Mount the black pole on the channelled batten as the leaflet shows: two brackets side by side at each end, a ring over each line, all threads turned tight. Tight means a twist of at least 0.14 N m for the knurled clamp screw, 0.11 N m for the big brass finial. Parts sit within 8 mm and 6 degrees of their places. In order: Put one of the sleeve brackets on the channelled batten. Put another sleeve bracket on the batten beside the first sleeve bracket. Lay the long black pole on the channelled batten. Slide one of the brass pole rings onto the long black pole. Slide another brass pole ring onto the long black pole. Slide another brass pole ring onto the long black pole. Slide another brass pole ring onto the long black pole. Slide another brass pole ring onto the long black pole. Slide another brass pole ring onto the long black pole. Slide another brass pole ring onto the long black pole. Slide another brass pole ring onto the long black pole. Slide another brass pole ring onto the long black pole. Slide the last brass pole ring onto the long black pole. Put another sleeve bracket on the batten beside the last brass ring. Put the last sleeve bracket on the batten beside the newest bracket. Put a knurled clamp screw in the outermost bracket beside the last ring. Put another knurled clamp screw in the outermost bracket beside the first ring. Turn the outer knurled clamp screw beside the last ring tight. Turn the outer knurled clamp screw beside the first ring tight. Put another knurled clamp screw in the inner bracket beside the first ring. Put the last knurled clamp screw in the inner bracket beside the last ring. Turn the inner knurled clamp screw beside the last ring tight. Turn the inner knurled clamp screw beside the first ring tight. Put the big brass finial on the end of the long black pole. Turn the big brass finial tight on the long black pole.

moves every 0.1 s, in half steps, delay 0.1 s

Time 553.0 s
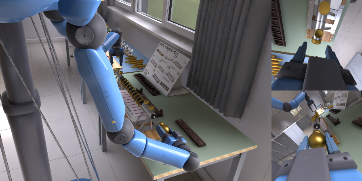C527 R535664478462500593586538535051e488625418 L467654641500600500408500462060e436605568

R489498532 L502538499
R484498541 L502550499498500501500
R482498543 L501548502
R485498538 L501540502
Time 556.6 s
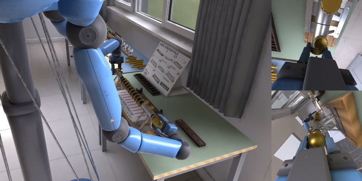C527 R529664493462500592445581477051e483626421 L468668641500600499408500462037e437604568

R498500501455500612500
R498500501455500612500
R498500501455500612500
R498500501455500612500
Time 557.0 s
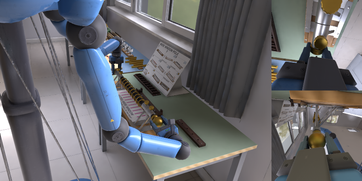C527 R529664493462500592408504462051e483626421 L468668641500600499408500462037e437604568

R498500501455500612500
R498500501455500612500
R498500501455500612500
R498500501455500612500
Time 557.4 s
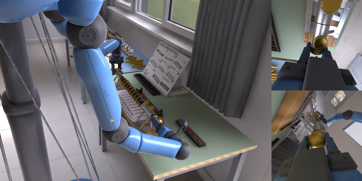C527 R529664493462499593440424475051e483626421 L468668641500600499408500462037e437604568

R498500501455498612500
R498500501457498605500
R499500498474500566500
R502500495
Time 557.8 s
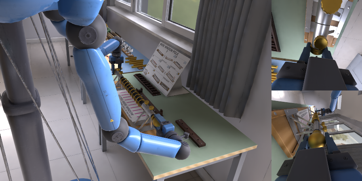C527 R529664493462500592511401504051e483626421 L468668641500600499408500462037e437604568

R502500493498500505500
hold
hold
hold
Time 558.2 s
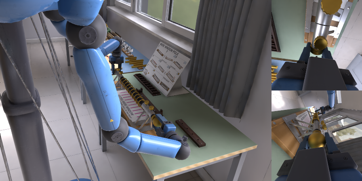C527 R529664493462500593516402507051e483626421 L468668641500600499408500462037e437604568

R500498500
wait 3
R499500498500500500510
R499500498500500500508
hold
hold
